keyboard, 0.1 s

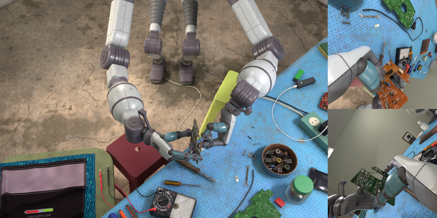R 119 1268 707, 100 -3 9, 8 -16 -98, 69, tips 19 -6 154, 21 119 155, 9 48 133. L 133 1280 719, -92 13 -37, -26 -91 32, 0, tips 30 -54 100, 25 -62 154, 8 -55 93. Camera 1397, 0 83 56, 100 0 0

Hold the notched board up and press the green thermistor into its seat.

R> x15 L> d2
